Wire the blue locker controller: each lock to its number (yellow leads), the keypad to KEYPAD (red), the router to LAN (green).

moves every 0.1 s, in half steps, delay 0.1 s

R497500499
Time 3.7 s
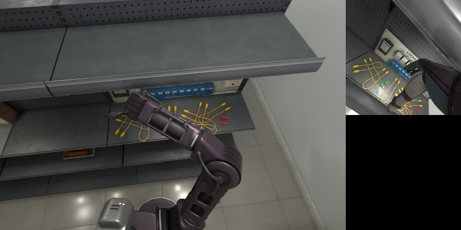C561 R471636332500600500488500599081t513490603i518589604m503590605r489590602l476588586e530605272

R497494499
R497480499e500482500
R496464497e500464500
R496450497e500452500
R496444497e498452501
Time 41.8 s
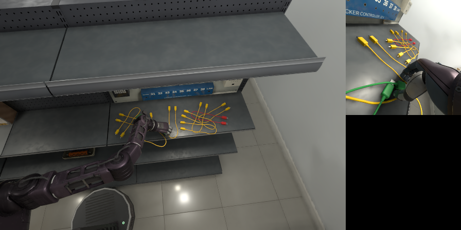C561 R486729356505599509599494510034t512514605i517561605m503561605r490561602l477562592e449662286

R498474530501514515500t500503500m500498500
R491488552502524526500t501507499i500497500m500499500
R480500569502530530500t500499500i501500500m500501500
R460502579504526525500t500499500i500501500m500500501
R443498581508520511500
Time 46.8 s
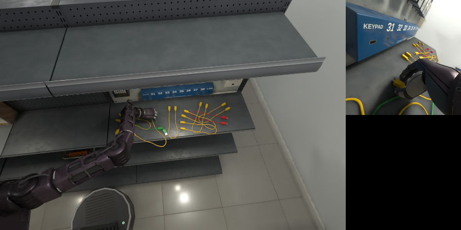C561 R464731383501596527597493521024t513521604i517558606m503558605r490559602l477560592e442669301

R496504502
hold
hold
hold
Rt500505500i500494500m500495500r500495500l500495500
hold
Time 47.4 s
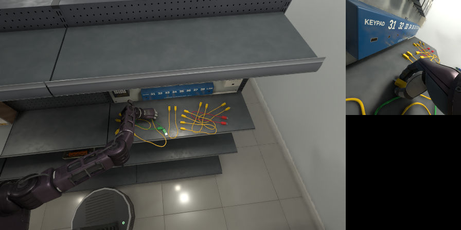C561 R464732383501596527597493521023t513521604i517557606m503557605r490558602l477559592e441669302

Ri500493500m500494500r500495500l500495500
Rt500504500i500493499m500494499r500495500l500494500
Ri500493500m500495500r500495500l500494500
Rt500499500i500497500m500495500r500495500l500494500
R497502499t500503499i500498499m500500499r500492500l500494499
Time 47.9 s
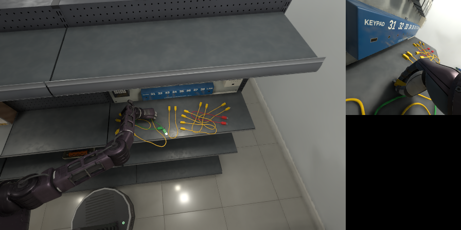C561 R464732383501596527597493521012t513525605i517549606m503550606r490552602l477551592e441669302

Rt501511497i500495498m500499499
Rt502519494i500492496m500498498r499497501
Rt502519493i499490496m500496498r499500501
Ri499488496m500494498r499500501l500499500
Rt501517494r500499500
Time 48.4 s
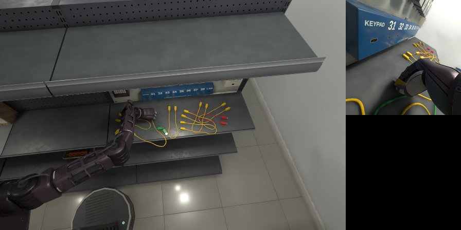C561 R464732384501596527597493522009t513528604i517549606m503550605r489547603l476546591e441669302

Ri500487495
Rr500498499
hold
hold
Rt502518494i499488496r501498499l500499500
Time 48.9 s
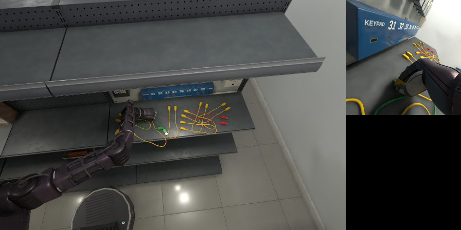C561 R464732384501596527597493522009t513527604i518549606m503549605r489546602l476545591e441669302

hold
hold
Rt501521493i498487495m501493498l501499500
Rt501521492i498486495
Rm500493497e500514496
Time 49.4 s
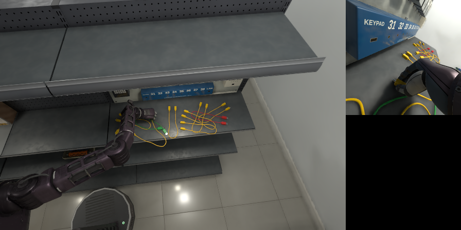C561 R464732383501596527597493521009t514528604i518549606m504549605r490546602l477544591e441669302

Rt502522491l500499500
Re500522491
hold
Re499524494
Re498528492
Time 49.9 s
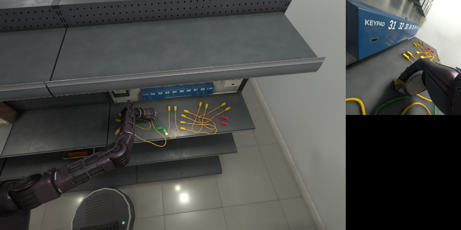C561 R464732384501596527597493521008t514528604i518549606m503549605r490545602l477543591e442673300

hold
Re497524495
Re495532491
Re494538492
Re491540496
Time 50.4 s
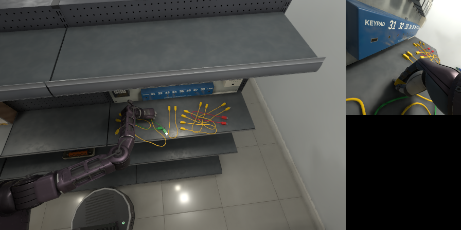C561 R464732384501596527597493521008t514528604i518549606m503549605r490545602l477543591e441678299

Re488544495
Re485548497
R499500498e486540498
R499496498e493520499
R497486499e498502501
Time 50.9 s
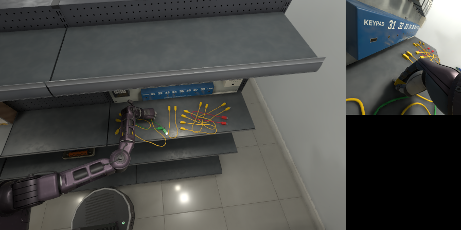C561 R464732383501596527597493521008t514528604i518549606m503549605r490545602l477543591e438689298

R497476499t500516495i499488496m501494498
R495464496499500503500
R494454488501498506500e521460489
R491450478501498515500i499489496m500495498e533432476
R490454467502498526500t501519494e539402466
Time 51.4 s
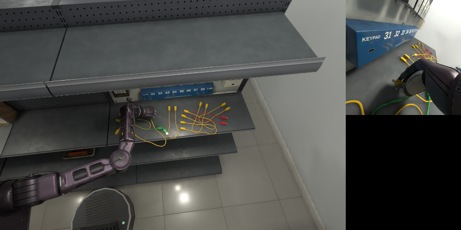C561 R463723381496596527597497522009t514527605i518548606m503548606r490545602l477543591e442681295

R485458463502498535500t501521492i499488495m500494497
R478460457500498543500t502522491i499486494
R471460452497498551500t502523491m501493497e500336482
R481458447491504556500i500485494
R480466454486504559500
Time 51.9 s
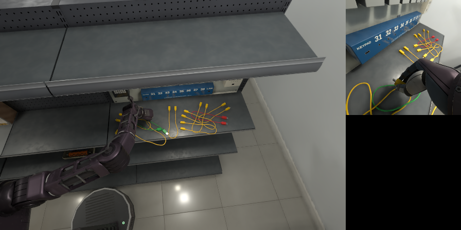C561 R457714371461588525591534522008t514528605i517549606m504549606r490545602l477543591e446647289

R485470467482504557500
R485476481482504548500
R487482493485502537500e500540518
R490486498488502524500t501520493i498486495l500499500e499538523
R495492498491502514500t500517495i498488496m500494498r500499500e498528517
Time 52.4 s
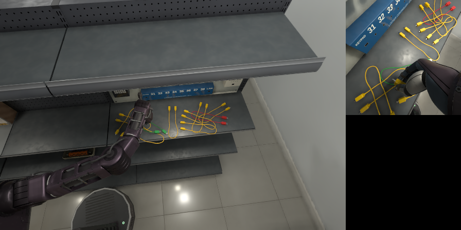C561 R454708366433572517574566513008t514528605i519549606m504549606r490545602l477543591e447651289

Rt500517494e499518507
hold
hold
B500499500
B498493500
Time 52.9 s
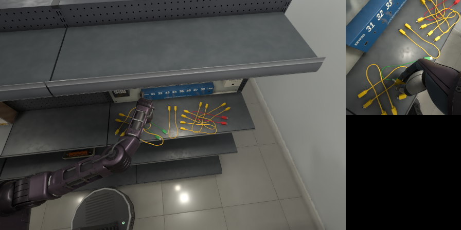C561 R454707366430570516571569510009t514527605i518549607m504549606r490545602l477542591e447654291

B496482500
B493470500
R508502498501500502500 B491461501
R506502499 B490455501
B490455500
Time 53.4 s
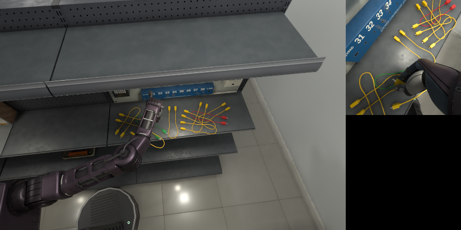C561 R470707367430569516571570511009t514527605i518549607m504549606r490545602l477542591e463655292

B491459500
B492468501
B495479501
B498491500
hold
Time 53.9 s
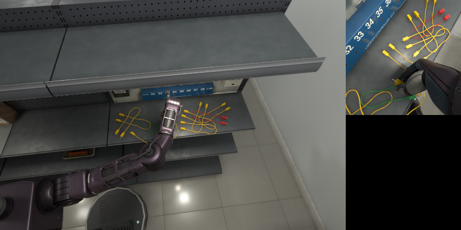C561 R486707368429569516571570511009t514527605i518549607m504549606r490545602l477542591e478654292

hold
hold
hold
hold
hold
